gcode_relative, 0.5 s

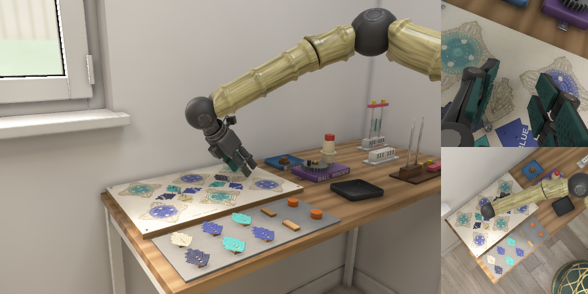R 837 -283 66, -22 -61 -76, -94 35 -1, 47. Base. Camera 388 571 390, 51 -82 -27, -85 -53 0

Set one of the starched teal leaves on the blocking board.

G91 G1 X-22.9 Y47.4 Z13.9 A-0.2 B-0.2 C19.7 S46.9
